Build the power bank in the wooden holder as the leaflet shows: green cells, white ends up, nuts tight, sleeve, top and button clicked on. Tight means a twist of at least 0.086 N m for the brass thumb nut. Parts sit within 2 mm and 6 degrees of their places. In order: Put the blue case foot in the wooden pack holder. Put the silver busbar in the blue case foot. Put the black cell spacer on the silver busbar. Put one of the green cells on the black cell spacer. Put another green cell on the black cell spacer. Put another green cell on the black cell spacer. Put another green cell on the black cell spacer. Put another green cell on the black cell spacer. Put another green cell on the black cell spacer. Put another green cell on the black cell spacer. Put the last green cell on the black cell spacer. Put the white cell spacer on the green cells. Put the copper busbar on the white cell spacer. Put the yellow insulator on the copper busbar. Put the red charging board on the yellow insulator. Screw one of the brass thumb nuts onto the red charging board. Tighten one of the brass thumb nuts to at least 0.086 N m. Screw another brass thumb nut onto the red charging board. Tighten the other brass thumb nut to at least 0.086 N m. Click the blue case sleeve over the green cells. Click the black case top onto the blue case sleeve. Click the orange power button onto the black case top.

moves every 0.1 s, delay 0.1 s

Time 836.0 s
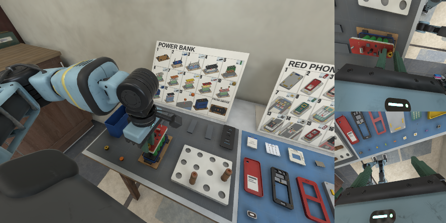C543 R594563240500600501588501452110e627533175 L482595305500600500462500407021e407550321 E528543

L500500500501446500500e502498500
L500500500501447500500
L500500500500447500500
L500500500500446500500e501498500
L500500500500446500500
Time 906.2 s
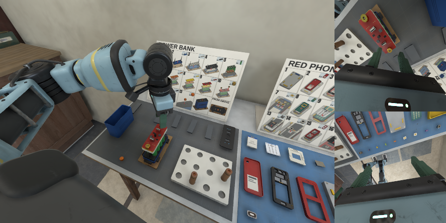C543 R594563240500600501588501452110e627533175 L491589328500600500466500594053e416549323 E528543

L489500504500453500500e488500497
L487499506501453499500
L483502507500453500500
L481500507500452500500
L477501509500452500500
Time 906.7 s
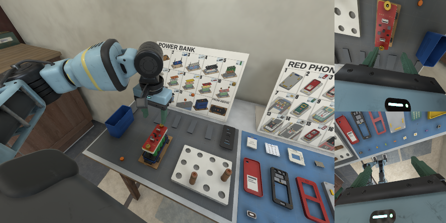C543 R594563240500600501588501452110e627533175 L485589331500600500407500536062e410549322 E528543

L475502510500453500500e478497492
L474502510500455500500
L474502509501455501500
L477502508501455501500
L481502508500453500500
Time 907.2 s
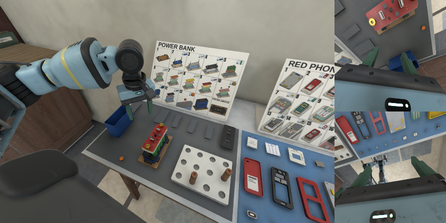C543 R594562240500600501588501452110e627533175 L472589336500600500413500450062e398548317 E528543

L482502507500453500500e485498492
L482502507500453500500e486497492
L482502507501452500500e487499492
L482502507500452500500e487499492
L483502507500453500500
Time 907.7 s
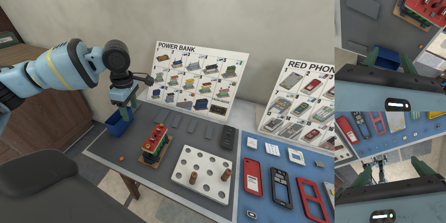C543 R594563240500600501588501452110e627533175 L461591340500600500485500401062e390548313 E528543

L482501507500452501500
L482502507500452501500
L482502507501453500500
L483502506501454500500
L484501506500459500500
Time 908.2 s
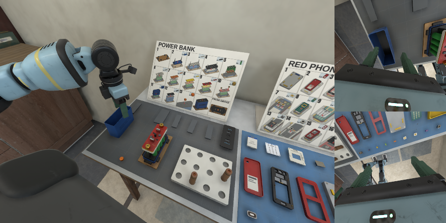C543 R594563240500600501588501452110e627533175 L452592344500600500568500427062e384548309 E528543

L491501504500475500500e495495496
L497500501e499497499
Le500499500
hold
hold
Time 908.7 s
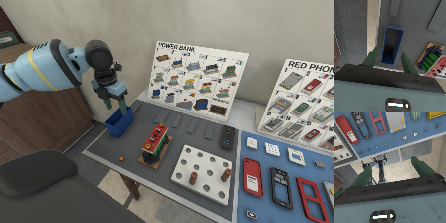C543 R594563240500600501588501452110e627533175 L447592345500600500591500459062e382547307 E528543

L500506500500498500500
L500513500500497500500
L500516500500498500500
L500516500
L500516500
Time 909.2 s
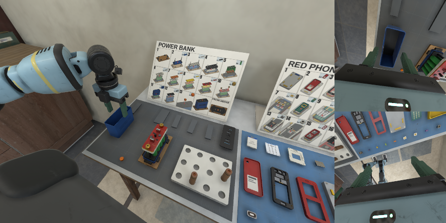C543 R594563240500600501588501452110e627533175 L448596345500600500592500461062e381548307 E528543

L500516500
L500511500
L500507500
hold
hold
